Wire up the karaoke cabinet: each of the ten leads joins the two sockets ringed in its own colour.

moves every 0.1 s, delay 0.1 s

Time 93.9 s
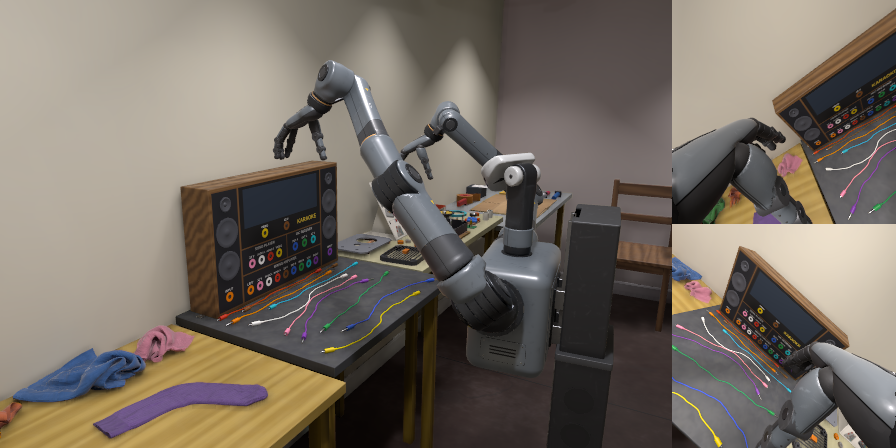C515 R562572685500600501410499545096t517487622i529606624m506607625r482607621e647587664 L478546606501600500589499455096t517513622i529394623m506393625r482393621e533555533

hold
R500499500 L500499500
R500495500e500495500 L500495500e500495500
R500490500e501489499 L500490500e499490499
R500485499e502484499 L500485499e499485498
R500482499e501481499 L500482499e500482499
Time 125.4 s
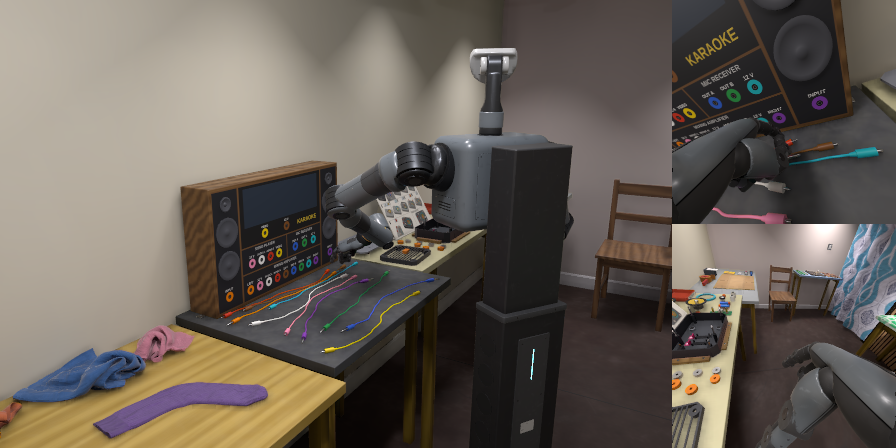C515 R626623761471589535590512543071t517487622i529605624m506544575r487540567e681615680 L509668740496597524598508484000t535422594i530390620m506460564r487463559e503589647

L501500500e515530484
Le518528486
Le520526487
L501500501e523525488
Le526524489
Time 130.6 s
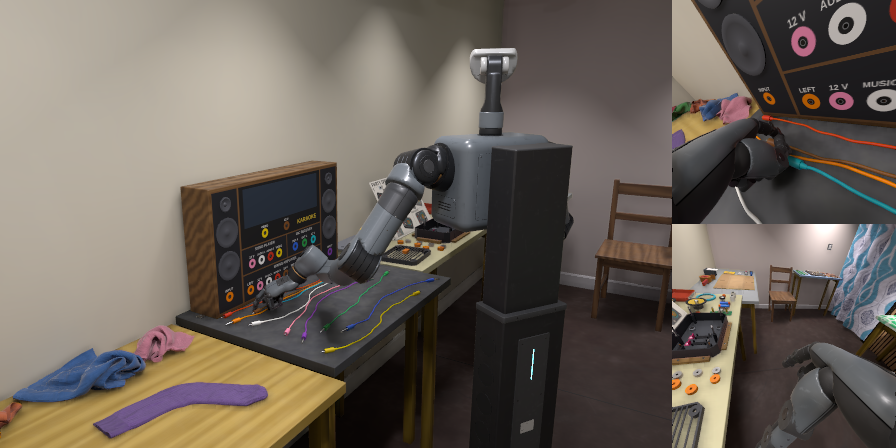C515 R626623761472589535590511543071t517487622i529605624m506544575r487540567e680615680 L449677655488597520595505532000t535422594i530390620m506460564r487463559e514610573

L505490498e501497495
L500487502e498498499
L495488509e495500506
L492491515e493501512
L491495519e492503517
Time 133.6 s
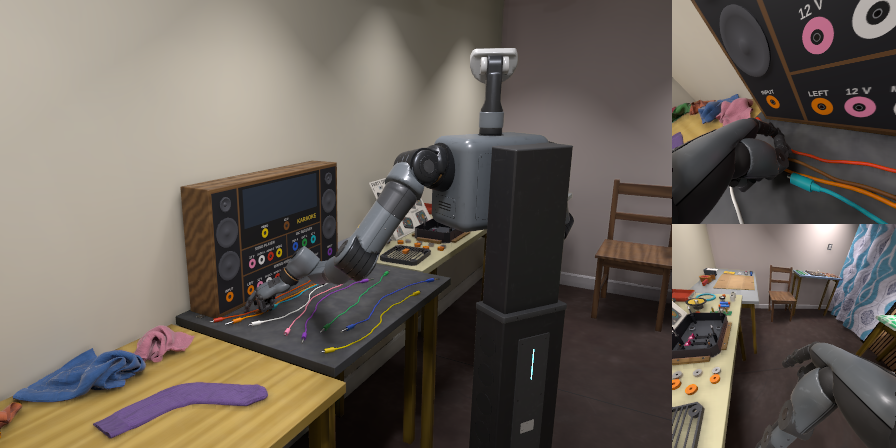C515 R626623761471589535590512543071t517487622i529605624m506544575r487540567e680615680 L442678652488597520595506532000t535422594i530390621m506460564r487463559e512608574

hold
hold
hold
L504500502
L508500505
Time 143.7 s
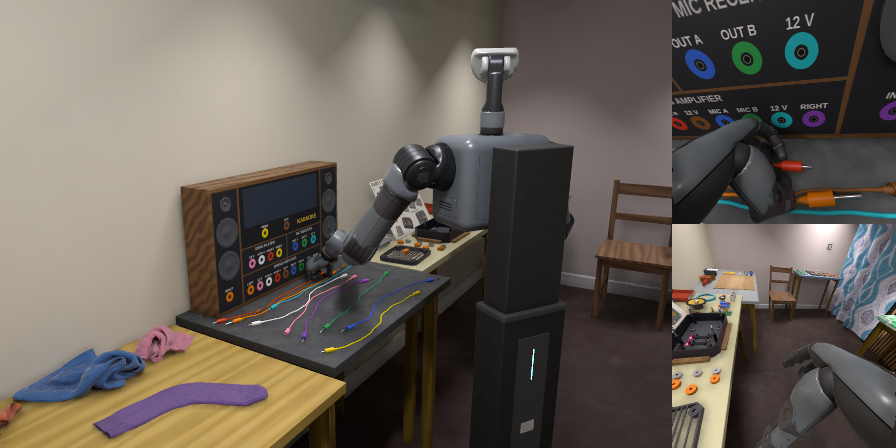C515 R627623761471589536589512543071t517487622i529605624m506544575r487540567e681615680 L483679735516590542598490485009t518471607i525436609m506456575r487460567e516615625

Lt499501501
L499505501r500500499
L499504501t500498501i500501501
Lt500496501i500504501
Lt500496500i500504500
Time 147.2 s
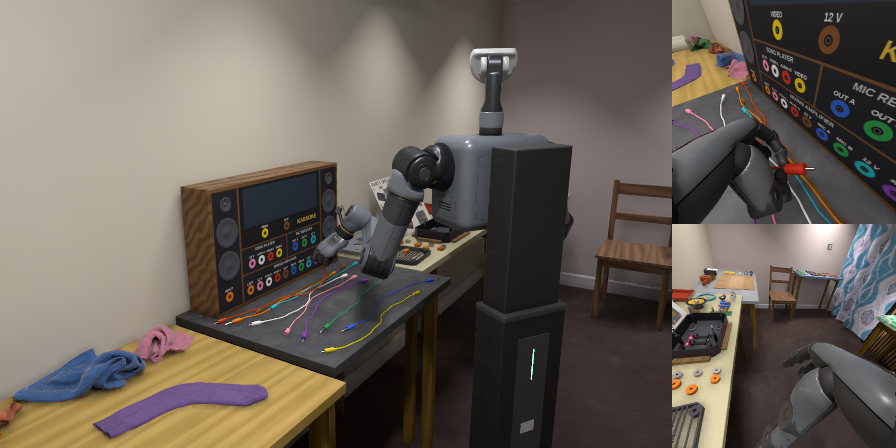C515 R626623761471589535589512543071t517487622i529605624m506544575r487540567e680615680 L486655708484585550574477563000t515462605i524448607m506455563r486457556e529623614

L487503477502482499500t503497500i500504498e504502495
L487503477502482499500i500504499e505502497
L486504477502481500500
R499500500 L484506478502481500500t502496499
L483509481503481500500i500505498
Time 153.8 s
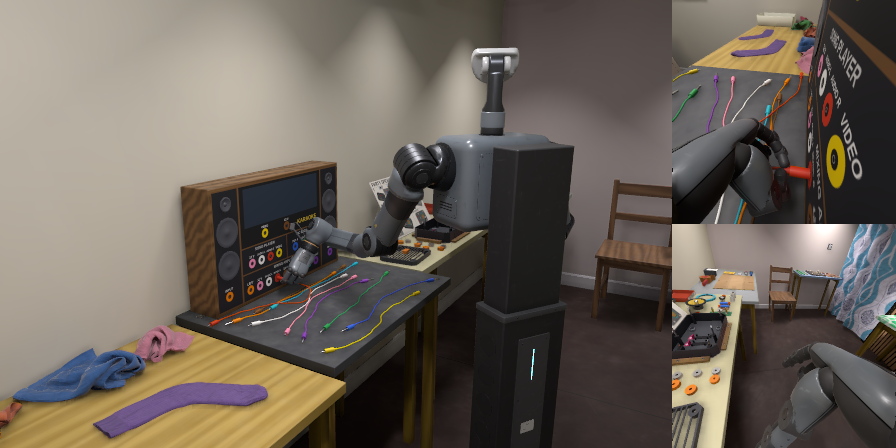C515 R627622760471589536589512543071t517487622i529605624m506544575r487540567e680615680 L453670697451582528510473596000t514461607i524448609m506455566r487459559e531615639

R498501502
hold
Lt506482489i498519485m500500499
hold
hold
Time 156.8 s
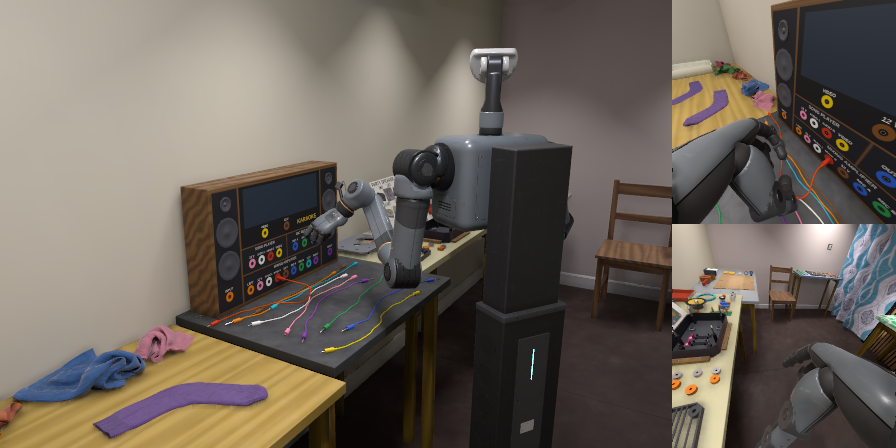C515 R627623761471589535590512543071t517487622i529605624m506544575r487540567e681615680 L483627681474584548575487564010t517472607i526435609m506456575r487460566e545627603

hold
hold
L500500499
B500500498
B500500488
B500500471
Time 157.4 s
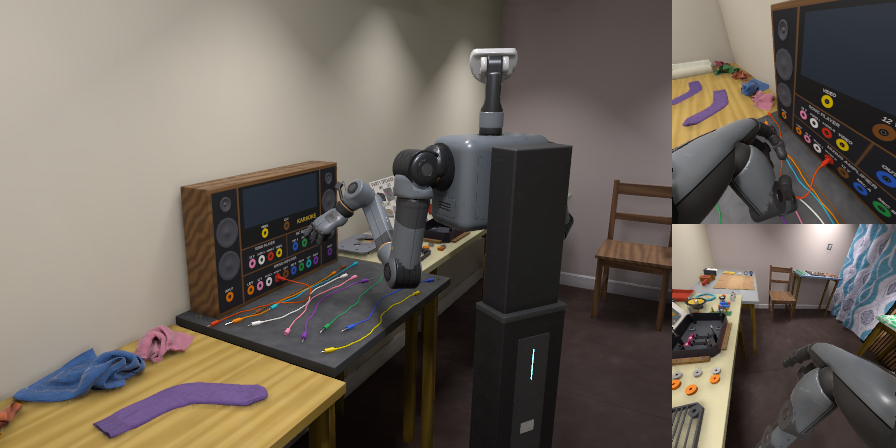C515 R627623761472589536590511543071t517487622i529605624m506544575r487540567e680615680 L483627681474584548575487564010t517472607i526435609m506456575r487460566e545627602

R502500500 L501499501 B500500454
L502499502 B500500445
B500500448
B500500460
B500500479
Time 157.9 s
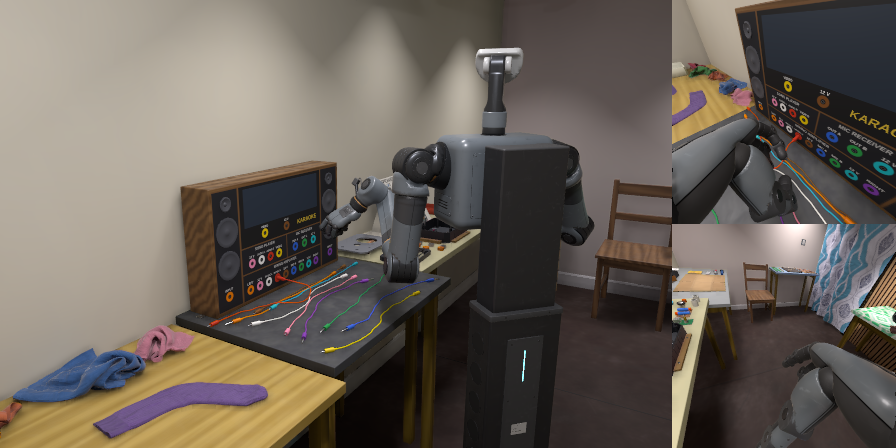C515 R654623756478589540596512527071t517487622i529605624m506544575r487540567e691615668 L498626702482584552585487550010t517472607i526435609m506456575r487460566e545627613

R497499499
R497499500 L498500499500500500500
L499500499
hold
hold
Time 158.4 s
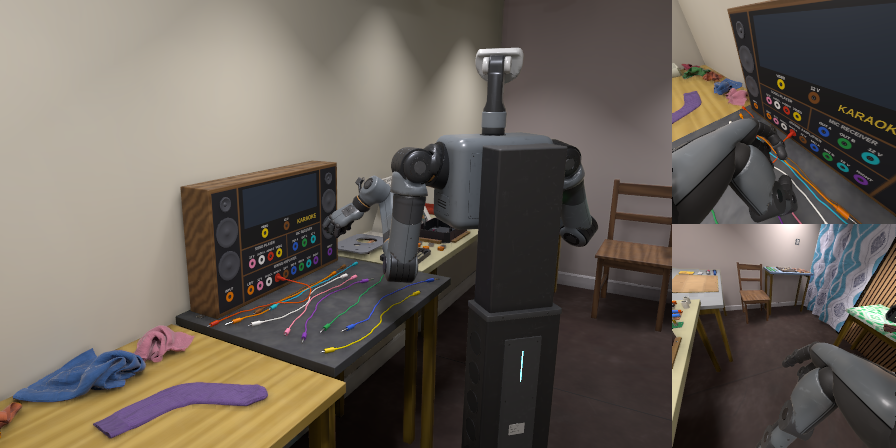C515 R656622755479589540596511525071t517487622i529605624m506544575r487540567e693615665 L499627704483584552586487549010t517472607i526435609m506456575r487460566e545627616

hold
hold
L500501501
L502504504500502500500e492499498
L505507509499505500500e483498497
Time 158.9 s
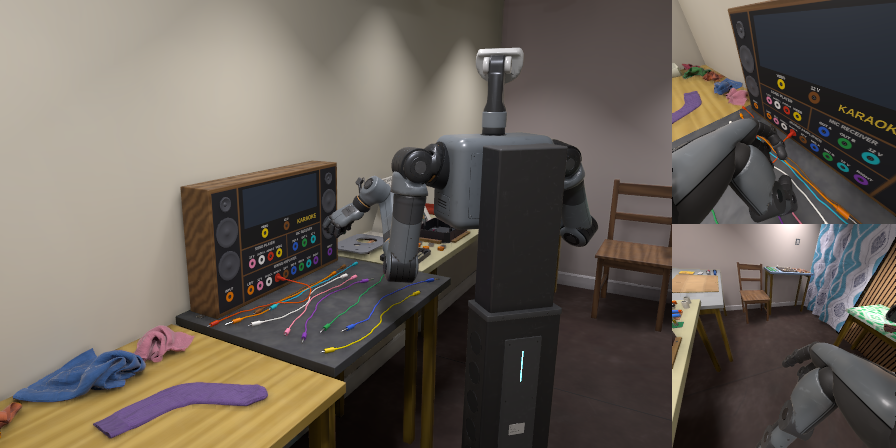C515 R656622755479589540596511525071t517487622i529605624m506544575r487540567e693615665 L499627705483584552587487548010t517472607i526435609m506456575r487460566e545627616

L508513515499507500500e480497498
L511518521499510500500e487498501
L514523527498512501500e493499504
L517525531498514503500
L518527532498515505500
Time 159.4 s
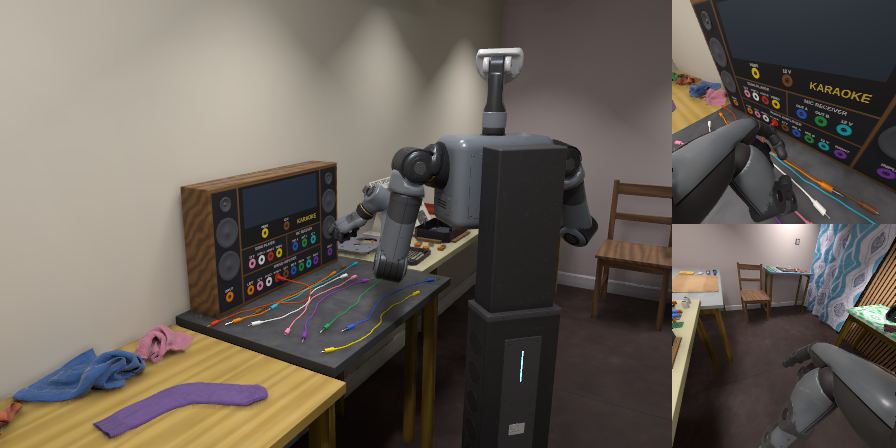C515 R656622755479589540596511525071t517487622i529605624m506544575r487540567e693615665 L505637716491585552594490533010t517472607i526435609m506456575r487460566e538626616

L517528533498515507500
L515528533499515506500
L513529533499516504500
L508531533498516501500e489495515
L502531533498515497500e487494518
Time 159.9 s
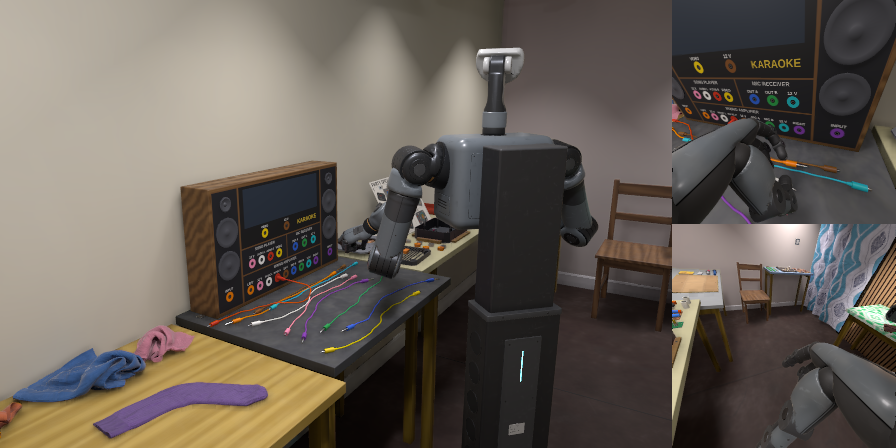C515 R656622755479589540596511525071t517487622i529605624m506544575r487540567e693615665 L514653735498587550600500504010t517472607i526435609m506456575r487460566e535625622

L494530531497515495500
L488529529496515494500
L483525524496513494500
L481522519497511496500
L482516514499506498500
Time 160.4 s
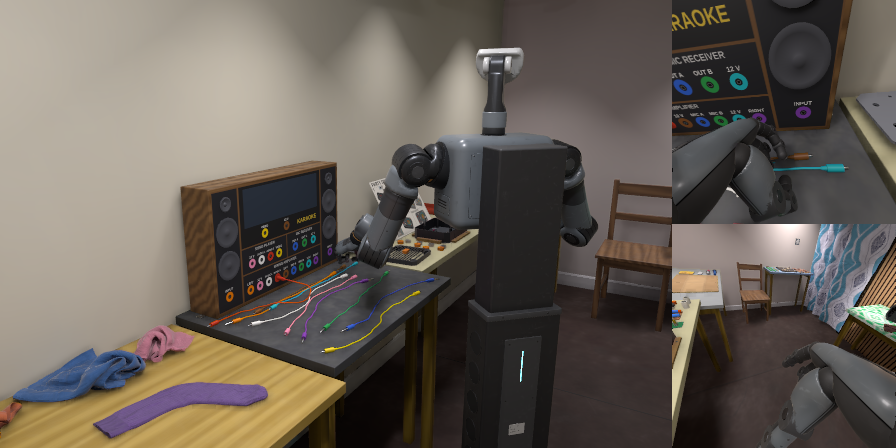C515 R656622755479589540596511525071t517487622i529605624m506544575r487540567e693615665 L509669750519589541597490478010t517472607i526435609m506456575r487460566e528621633

L486511509500502499500
L491507505
L495503503
L498501502
L499501501
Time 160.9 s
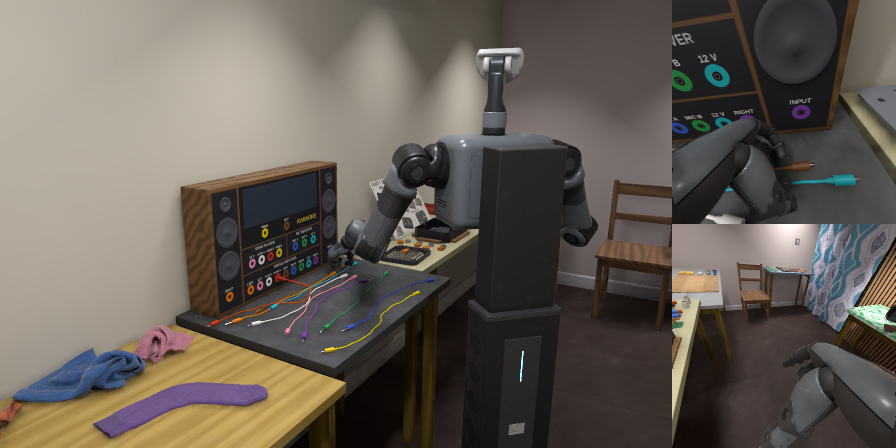C515 R656622755479589540596512525071t517487622i529605624m506544575r487540567e693615665 L504674753521589540596488475010t517472607i526435609m506456575r487460566e525618638

hold
hold
hold
L500501504
L499502508
L498503510500501500500
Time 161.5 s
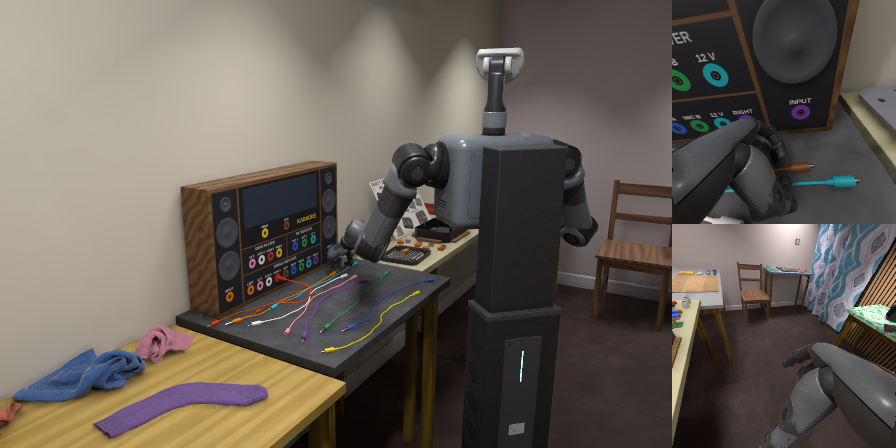C515 R656622755479589540596511525071t517487622i529605624m506544575r487540567e693615665 L503674754521589540596488475010t517472607i526435609m506456575r487460566e526618639

L498505509
L498507507500501500500
L497509503500501500500
L497509501500501500500
L498508501
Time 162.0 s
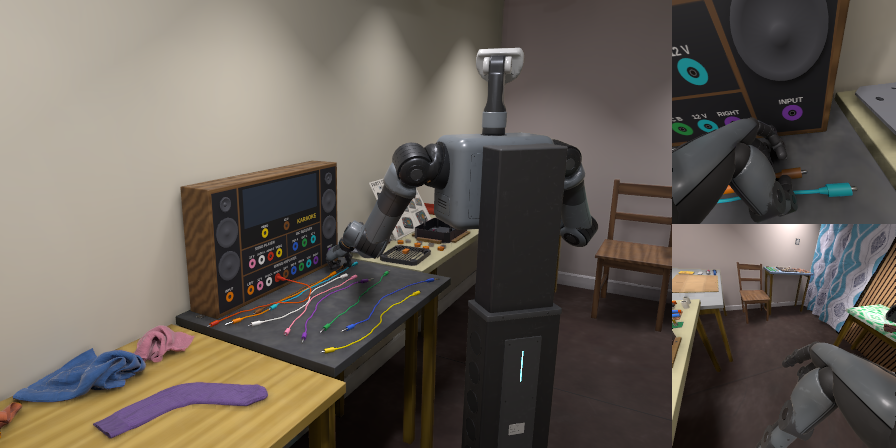C515 R656623755479589540596512525071t517487622i529605624m506544575r487540567e693615665 L502678758522589540596488473010t517472607i526435609m506456575r487460566e526616644

L499505500
hold
hold
Lt500498500i500502500
Lt500496500i500505500
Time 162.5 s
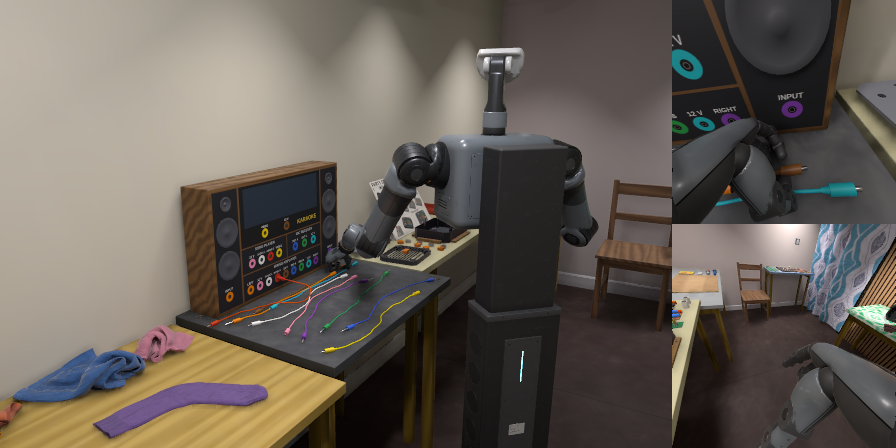C515 R656622755479589540596512525071t517487622i529605624m506544575r487540567e693615665 L502680759522589540595488473010t517472607i526435609m506456575r487460566e527616645

hold
Li500504500
Lt500497500i500504500
Li500504500
Li499505500
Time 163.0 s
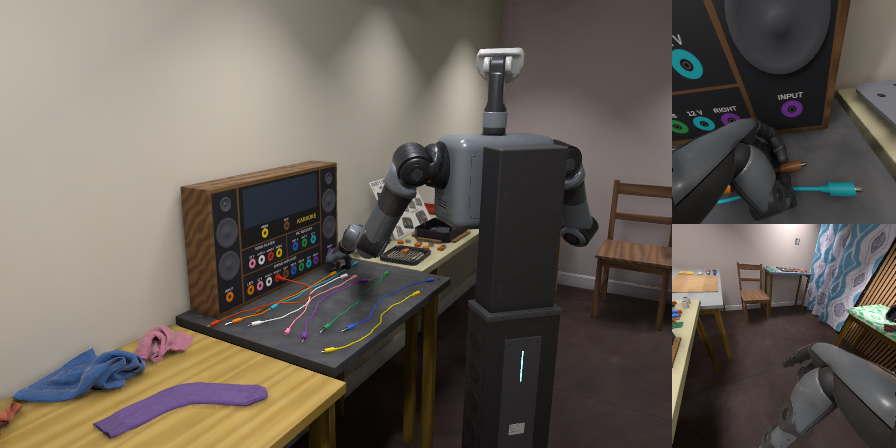C515 R656622755479589540596512525071t517487622i529605624m506544575r487540567e693615665 L502680759522589540595488473004t518469607i525441609m506456575r487460566e527616645

Lt499500500i500501500
Lt500497499i500503498m500500498r500500499
Lt500494498i500505497m500500497r500500497
Lt500493498i499506497m500500497
Lm500500497r500500497
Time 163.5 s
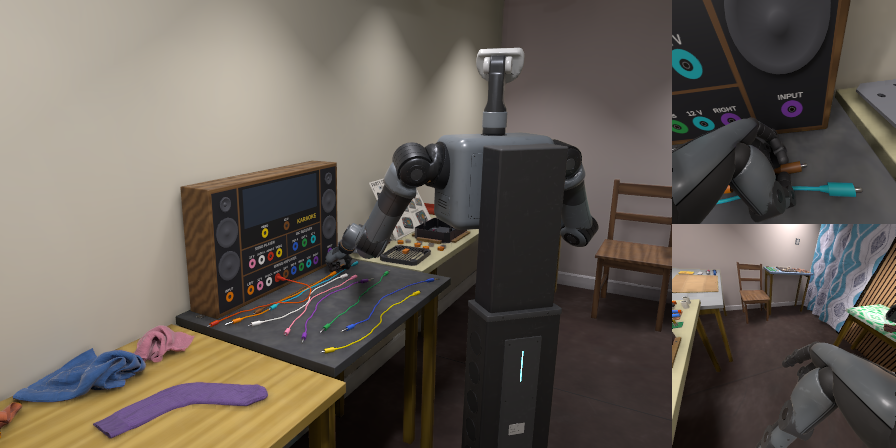C515 R656622755479589540596512525071t517487622i529605624m506544575r487540567e693615665 L502680759522589540595488473002t518468607i525444608m506456573r487460565e527616645

Lm500500497r500500497
Lm500500497r500500497
Lm500500497r500500497
L499501499t501492498i500507497m500500497r500500497
L500496498t501489496i499510495m500500497
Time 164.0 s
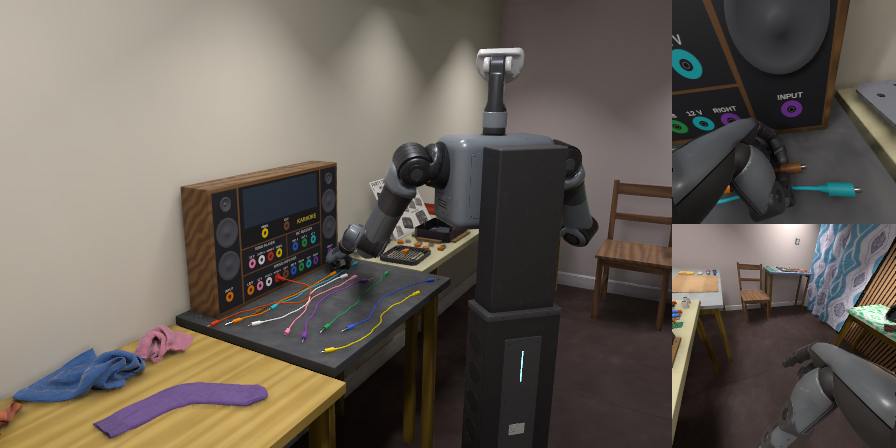C515 R656622755479589540596512525071t517487622i529605624m506544575r487540567e693615665 L502680759523589540595488473001t517468607i525445608m506456568r487460560e527616645

R499500500 L503490496t501488495i499510494m500500497r500499498
L509479494501495500500t501492497i499508496m500500497e498503491
L512470492501490500500t502495499i500505498m500499498r500499499
L514464491501486500500t503494498i500506497r500499499
R501500500 L515463489501483500500t503492497i500507496r500499499
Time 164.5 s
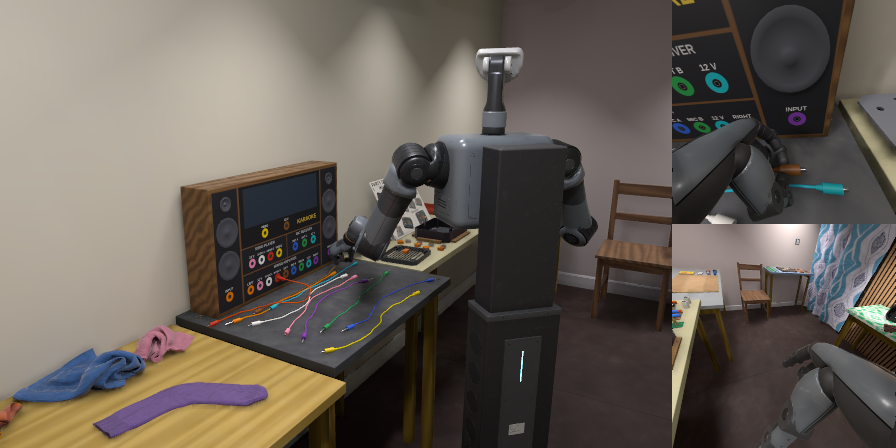C515 R656622755479589540596511525071t517487622i529605624m506544575r487540567e693615665 L505669756518589542598488482001t516467607i525445609m506455564r487459558e527618641

L512463484502482501500t502491496i499509495r500499499
L507466478502482501500t502490496
L501472472501482500500t503489495i499510494
L495479467501482500500t504488495i499511494
L488488464501482501500e504506484
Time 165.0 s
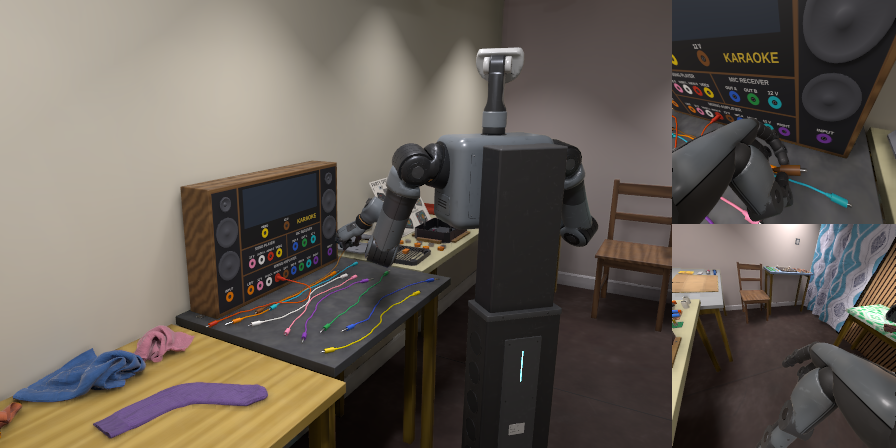C515 R656622755479589540596512525071t517487622i529605624m506544575r487540567e693615665 L509652746503587548599489512000t515467607i525445609m506455564r486458556e533621637

L483496463501481501500e502506482
L481502464501481501500i499511493
L480505465501482501500
L479506465500482501500
L479506465500482501500
